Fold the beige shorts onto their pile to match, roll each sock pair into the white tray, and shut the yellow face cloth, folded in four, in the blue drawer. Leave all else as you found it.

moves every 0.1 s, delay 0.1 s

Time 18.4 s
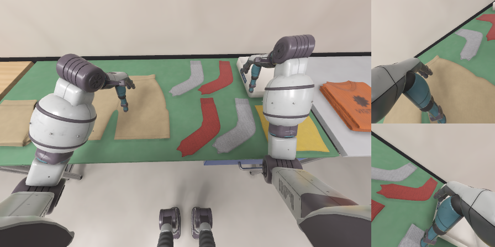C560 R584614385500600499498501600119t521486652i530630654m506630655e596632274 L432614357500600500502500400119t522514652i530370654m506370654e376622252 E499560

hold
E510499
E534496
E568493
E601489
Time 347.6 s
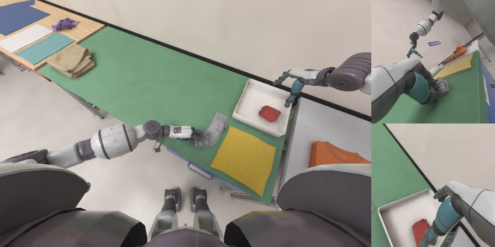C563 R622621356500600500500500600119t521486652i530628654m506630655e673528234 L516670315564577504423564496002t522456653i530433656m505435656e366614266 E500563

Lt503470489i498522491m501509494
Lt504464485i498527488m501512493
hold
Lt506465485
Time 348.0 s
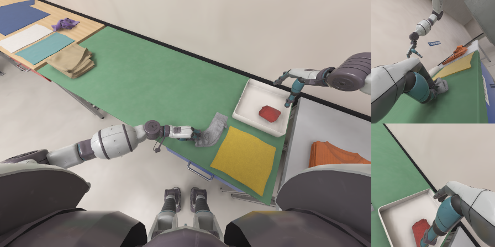C563 R622621356500600500500500600119t521486652i530628654m506630655e673528234 L516670315564577504423564496000t521454653i528433656m506435655e366614266 E500563

Li499527488m501512494
L500501500
Lt504465484
hold
L501499500500500503500
L502497500499500506500
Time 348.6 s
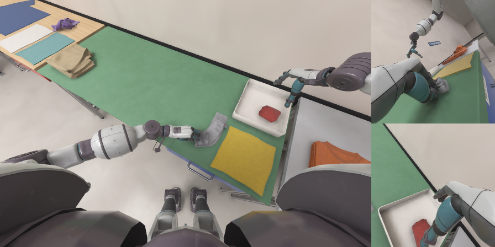C563 R622621356500600500500500600119t521486652i530628654m506630655e673528234 L516670315564577504423564496000t522453654i530434656m506436654e366614265 E500563

L503495501499499508500
L502495500499499509500
L502495500500499508500
L502496500500500506500e501466541
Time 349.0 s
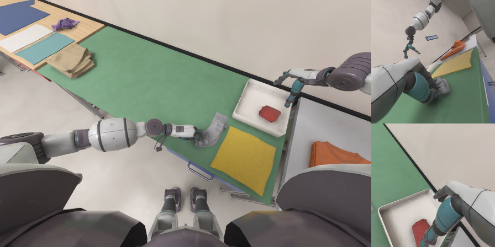C563 R622621356500600500500500600119t521486652i530628654m506630655e673528234 L517669315555584504416555494000t522453654i530434656m506436654e364604279 E500563

L501496500499500506500e504466540
L501495499499501505500e504475529
L502495500499501505500i499527488e503491511
L502498499499500506500e502508495
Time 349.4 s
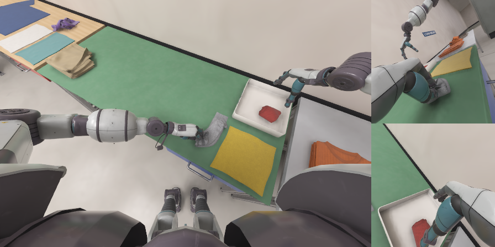C563 R622621356500600500500500600119t521486652i530628654m506630655e673528234 L517667315548587503413549494000t522453654i530434656m506437654e365591294 E500563

L502497500499499506500t504464484
L502496500499499507500m501511494
L503495501500499510500
L505494501500498512500
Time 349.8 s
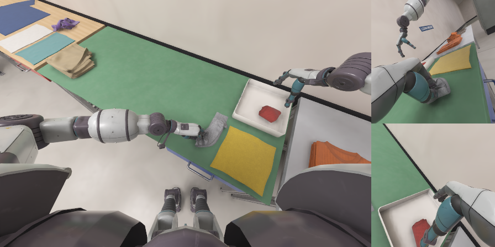C563 R622621356500600500500500600119t521486652i530628654m506630655e673528234 L518666315540592502408540493000t521454654i529434656m506437654e366595292 E500563

L506493501499498513500
L507493501498498513500
L507492502498498514500
L508493502498497514500
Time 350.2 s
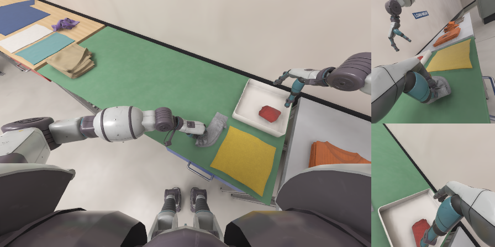C563 R622621356500600500500500600119t521486652i530628654m506630655e673528234 L520664315522598501403522490000t521454654i529435656m506437654e371601292 E500563

L508492502499497514500
L507494500499498512500
L504496500499499507500
hold
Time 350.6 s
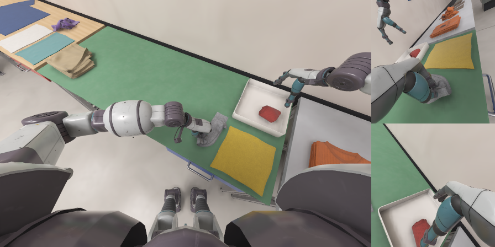C563 R622621356500600500500500600119t521486652i530628654m506630655e673528234 L522661316505600500401504486000t521454654i529435656m506437654e380603299 E500563

hold
hold
hold
hold
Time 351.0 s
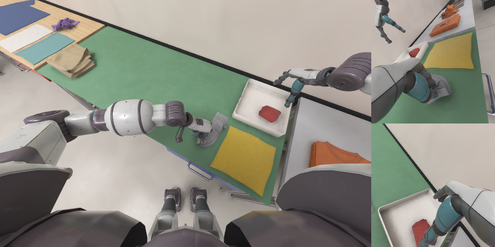C563 R622621356500600500500500600119t521486652i530628654m506630655e673528234 L522661316504600500401504486000t521454654i529435656m506437654e381603300 E500563

hold
L504498501499499506500
L508496502499498512500
L511495503498498515500
L512496502498497516500
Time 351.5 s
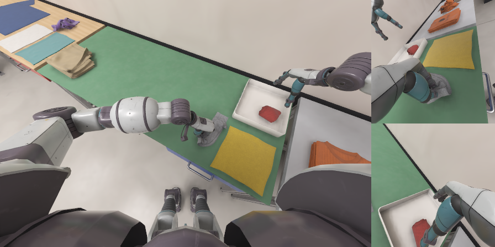C563 R622621356500600500500500600119t521486652i530628654m506630655e674528234 L524660316493600498402493484000t521454654i529435656m506437654e386604304 E500563

L511497502498497515500i499527488
L511498503498497515500
L511499503497497514500
L512500503496496514500
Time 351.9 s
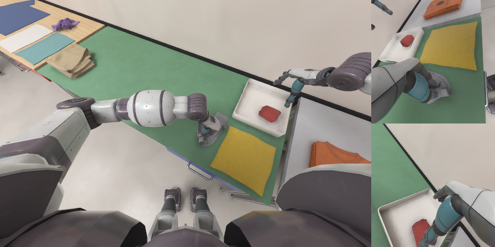C563 R622621356500600500500500600119t521486652i530628654m506630655e673528234 L527659317473596494406472480000t521454654i531436655m506437654e401603315 E500563

L512502504496496514500
L512502504497496513500e537494518
L512502504497496513500
L512501504497496512500
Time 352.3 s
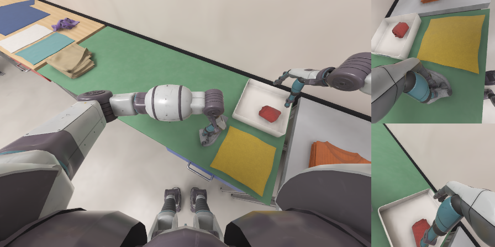C563 R622621356500600500500500600119t521486652i530628654m506630655e673528234 L531660318456589487414454477000t521454654i531436655m506437654e417602322 E500563

L512503503497497512500
L511502503498497511500
L508501502498498507500
hold
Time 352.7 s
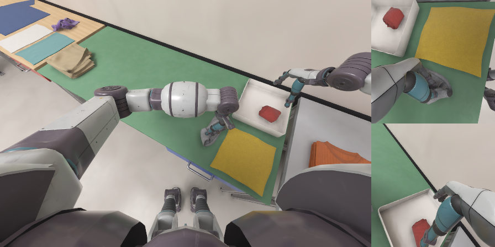C563 R622621356500600500500500600119t521486652i530628654m506630655e673528234 L535660319443580481425439475000t521454654i531437655m506437654e431600327 E500563

hold
hold
hold
hold
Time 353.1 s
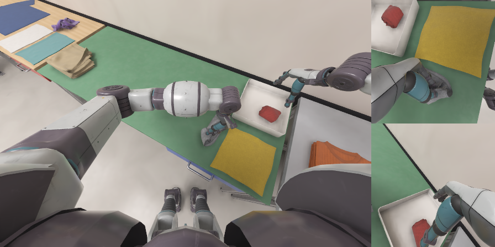C563 R622621356500600500500500600119t521486652i530628654m506630655e674528234 L535660320442579480425439475000t521454654i531437655m506437654e434600327 E500563

hold
L503501502500498502500
L505501504499497504500
L508502505498496505500
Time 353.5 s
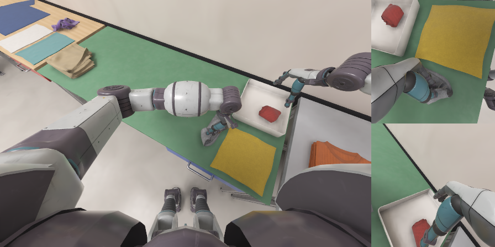C563 R622621356500600500500500600119t521486652i530628654m506630655e673528234 L536660320441578479426437474000t521454654i531437655m506437654e434600327 E500563

L510503506498495506500
L511504507497494507500
L512504508497493507500
L511505509498493507500
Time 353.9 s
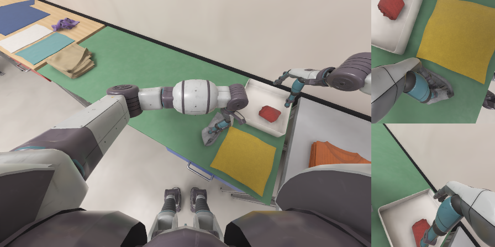C563 R622621356500600500500500600119t521486652i530628654m506630655e673528234 L540661322436571471434430472000t520454654i531437655m506437654e442600328 E500563

L510506508498494506500
L509508508498494505500
L509510508498494504500
L508510507498495504500
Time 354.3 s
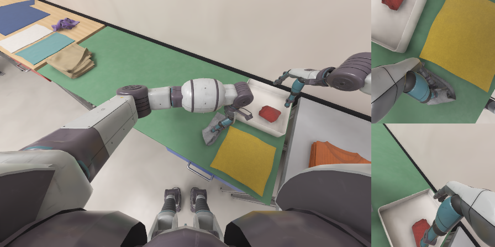C563 R622621356500600500500500600119t521486652i530628654m506630655e673528234 L544664325434565462444424468000t520454654i531437655m506437654e451601328 E500563

L506508505499496503500
L503505503
hold
hold
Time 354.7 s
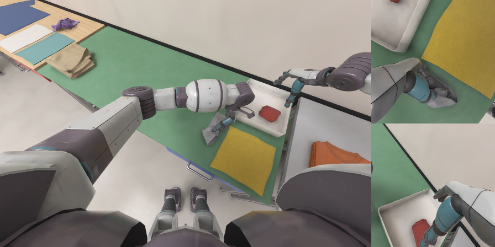C563 R622621356500600500500500600119t521486652i530628654m506630655e673528234 L546667327433562458448421467000t520454654i531437655m506437654e456602327 E500563

hold
L500499500t505467486i498521490m501509495
L499499500t503482493i499508496m500500498
L499498499t502499498i499494499m500491500
